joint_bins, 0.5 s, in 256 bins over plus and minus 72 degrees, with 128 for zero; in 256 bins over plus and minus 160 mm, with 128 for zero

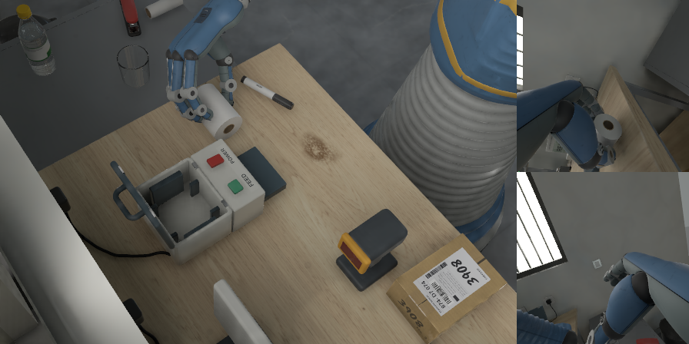R joints 138 45 37 113 79 -7 -90, 696 -77 423, 3 82 -58, 96 14 24, 154, tips 26 -17 196, 37 167 199, 7 168 200, -22 168 194. L joints 113 -11 7 86 105 66 -73, 685 375 44, -32 55 -78, -69 -69 -21, 65, tips 27 -26 198, 37 -118 200, 7 -118 200, -22 -110 194. Torso joints 367. Camera 523 1164 1157, 2 -50 -87, -99 -15 6

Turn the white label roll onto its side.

128 128 128 128 128 128 128 255 128 128 128 128 128 128 128 128 128 128 128 128 128 128 128 128 128 128 128 144 128 145 129 128 112 129 128 112 128 128 112 128 128
